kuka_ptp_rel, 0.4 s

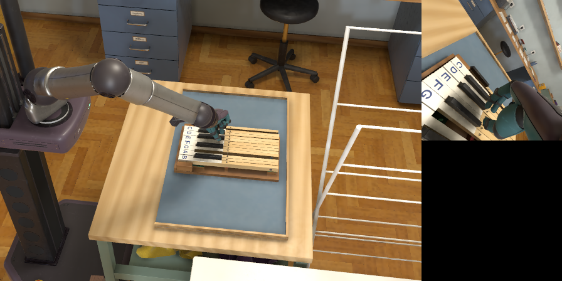R joints 29 59 41 94 16 24 -119, 588 119 104, 32 2 -95, -1 100 2, 15, tips 14 32 124, 24 62 125, 6 62 125, -10 41 63, -21 39 57. Torso joints 723. Base. Camera 685 -1218 1456, -6 69 -72, 99 11 2

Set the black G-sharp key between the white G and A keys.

PTP_REL {A1 -9.01, A2 -0.89, A3 -3.66, A4 -2.34, A5 2.74, A6 -0.39, A7 4.74}
GRIP(15.6)
SET_ring({ring_x 0.1, ring_y 0.2, ring_z 2.2})
SET_little({little_x -0.4, little_y -0.5, little_z 1.2})
